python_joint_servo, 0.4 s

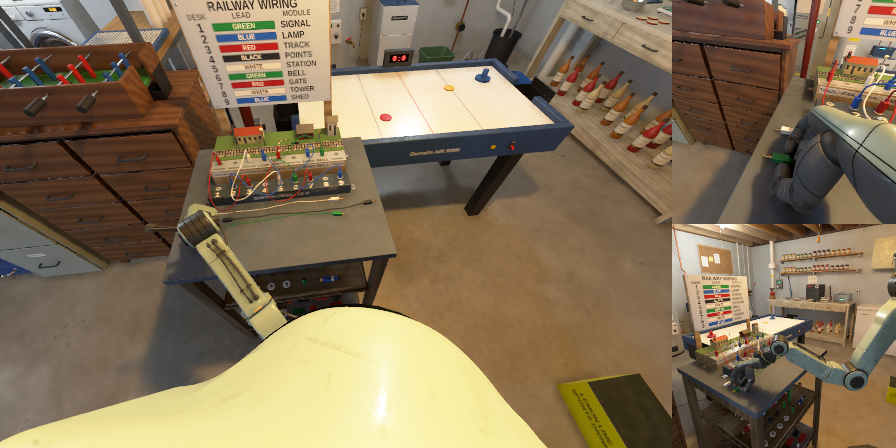R joints -54 19 103 -4 -76 49, 441 548 -2, -14 48 -87, 96 27 -1, 8, tips 23 36 128, 24 76 131, 8 52 89, -13 48 80. Torso joints 548. Base. Camera 101 14 668, 57 12 -81, 20 -98 0
arm.servo_j([-0.950, 0.333, 1.791, -0.069, -1.326, 0.849])
arm.gripper.move(0.008)
arm.move_thumb(0.023, 0.036, 0.128)
arm.move_index(0.024, 0.076, 0.131)
arm.move_middle(0.008, 0.052, 0.089)
arm.move_ring(-0.013, 0.048, 0.080)
torso.move(0.548)
base.move(0.000, 0.000, 0.000)

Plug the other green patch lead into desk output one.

arm.servo_j([-0.950, 0.332, 1.786, -0.072, -1.321, 0.848])
arm.gripper.move(0.001)
arm.move_thumb(0.022, 0.041, 0.128)
arm.move_index(0.024, 0.071, 0.130)
arm.move_middle(0.008, 0.052, 0.090)
